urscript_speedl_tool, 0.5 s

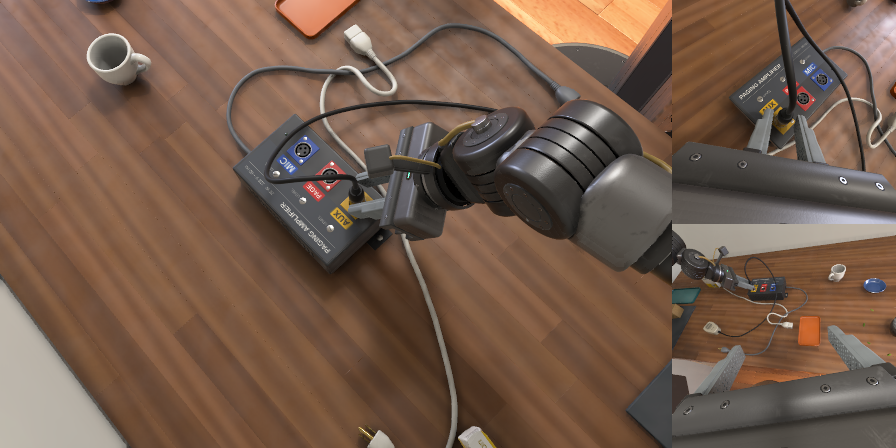R 78 420 694, -40 61 -68, -86 1 52, 110. L -18 651 238, -62 77 15, 23 0 97, 29. Camera 737, -7 95 30, 100 8 0

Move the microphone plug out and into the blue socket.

speedl(in_tool([0.000, 0.000, 0.000, 0.00, 0.00, 0.00]), a=5) # right
rq_move(0) # right
speedl(in_tool([0.001, -0.001, 0.027, 0.00, 0.00, 0.00]), a=5) # left
rq_move(189) # left
